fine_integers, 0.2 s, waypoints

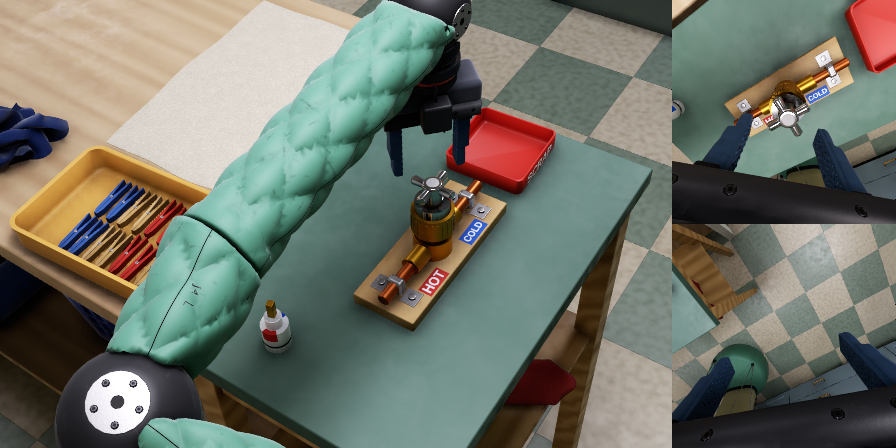R 675 -587 294, 0 0 -100, 0 -100 0, 110. L 739 -36 177, 0 1 -100, -44 -90 -1, 64. Base. Camera 125 490 943, 58 -36 -73, -60 -80 -8
67469,-58717,29414,-31395,-2,37,11000,73870,-3554,17741,-30550,7055,48,6441,0,0,0

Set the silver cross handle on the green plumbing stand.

67430,-58589,29528,-31394,-7,34,11000,73782,-3787,17407,-30589,7137,11,6441,0,0,-2
